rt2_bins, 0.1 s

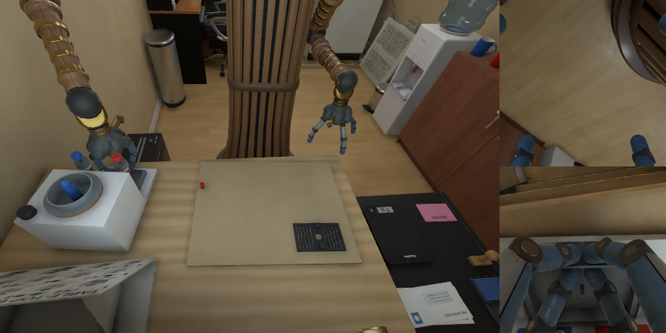R 481 -542 815, 2 2 -100, 75 66 3, 13, tips 0 -17 177, 15 -1 178, -1 16 178, -16 0 178. L 201 322 752, 0 11 -99, 20 -97 -10, 195, tips 0 110 179, 110 0 179, 0 -110 179, -110 0 179. Base. Camera 1036 -111 1492, -65 4 -76, 1 100 4

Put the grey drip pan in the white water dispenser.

0 128 128 128 128 128 128 210 128 129 128 127 128 129 128 125 129 129 129 129 128 128 128 128 128 128 0 128 128 128 128 128 128 128 128 128 128 128 128 128 128 128
